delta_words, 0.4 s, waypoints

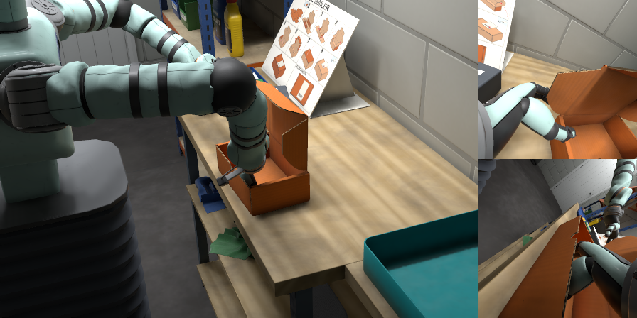R -20 783 1252, 24 97 9, -27 -2 96, 49, tips 12 8 104, 17 69 105, 3 71 106. L 3 690 1440, 25 42 -87, -89 -25 -38, 50, tips 13 -8 105, 18 -70 105, 4 -71 106. Base. Camera 1659, -3 49 87, 100 7 0

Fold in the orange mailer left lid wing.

R right 1 down 11 tipaway 0 open 1t503500500i502503500m500500500 L left 30 down 3 near 36 tipaway 5 ccw 6 tipright 11 close 10t501501500m499501499 B500500500
